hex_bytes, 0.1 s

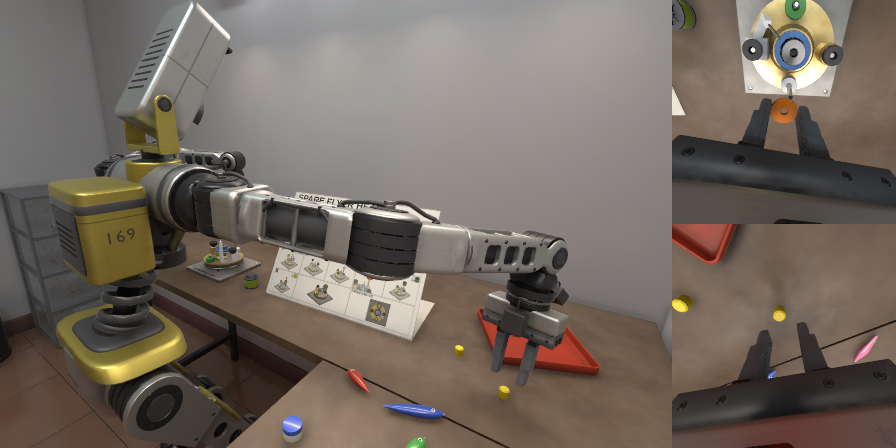R 299 396 483, -14 98 -12, 64 0 -77, 31. L -317 322 1064, 0 100 0, -71 0 71, 30. Base. Camera 453, 0 28 96, 100 -1 0

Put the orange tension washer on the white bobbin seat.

800800800800800800B6E82382584E800800800D08800800800
